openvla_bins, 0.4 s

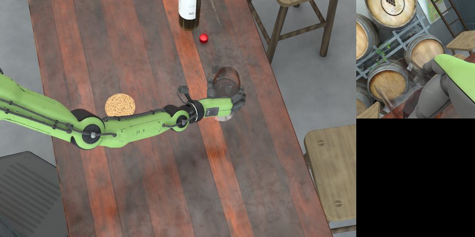R 150 -97 1807, 31 -60 74, 94 31 -14, 85, tips 15 -10 124, 21 89 125, 4 91 125, -13 86 122. Camera 1750, 0 -43 -90

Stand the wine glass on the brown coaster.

128 120 109 128 128 128 185 128 128 128 128 128 128 128 128 128 128 128 128
